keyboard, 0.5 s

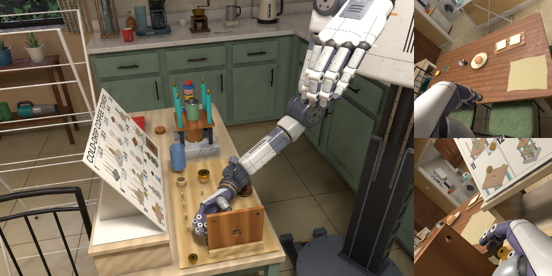R -5 683 628, 17 17 -97, -98 0 -18, 73, tips 15 2 125, 23 91 126, 6 91 125, -10 40 66, -21 39 59. L 191 211 486, 0 100 0, 76 0 65, 96, tips 15 12 123, 21 -106 124, 4 -106 125, -13 -107 122, -28 -104 102. Base. Camera 773, -3 52 85, 100 5 0

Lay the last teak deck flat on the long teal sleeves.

R> d2 s13 x15 thumb 0 5 0 index 0 -6 0 middle 0 -7 0
